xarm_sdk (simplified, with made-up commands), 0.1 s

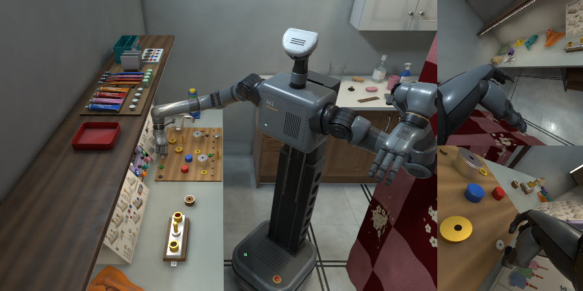R 315 -621 42, 15 -4 -99, 49 87 4, 18, tips 17 23 107, 26 70 109, 6 44 75, -13 40 67. L 266 441 545, 0 0 -100, -100 0 0, 96, tips 17 13 122, 29 -106 123, 6 -107 125, -18 -107 121. Base. Camera 1124 594 1158, -58 -56 -60, -69 72 0
right.set_servo_cartesian([315.4, -620.5, 42.3, 177.6, 8.9, 150.0])
right.set_gripper_position(156)
right.move_thumb(17.4, 22.9, 107.4)
right.move_index(26.1, 70.1, 109.4)
right.move_middle(5.6, 43.9, 75.0)
right.move_ring(-13.1, 40.3, 67.0)
left.set_servo_cartesian([265.9, 440.5, 545.0, -180.0, -0.2, -90.0])
left.set_gripper_position(850)
left.move_thumb(16.9, 12.7, 121.9)
left.move_index(29.1, -106.0, 123.5)
left.move_middle(5.6, -106.9, 124.6)
left.move_ring(-18.0, -107.0, 121.0)
base.move(0.0, 0.0, 0.0)

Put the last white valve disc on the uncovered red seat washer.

right.set_servo_cartesian([314.5, -622.0, 41.5, 178.3, 8.7, 150.6])
right.move_thumb(17.4, 22.9, 107.3)
right.move_index(26.4, 70.2, 109.4)
right.move_middle(5.6, 43.6, 74.2)
right.move_ring(-13.2, 40.3, 67.1)
left.set_servo_cartesian([265.8, 441.1, 544.9, -180.0, -0.2, -90.0])
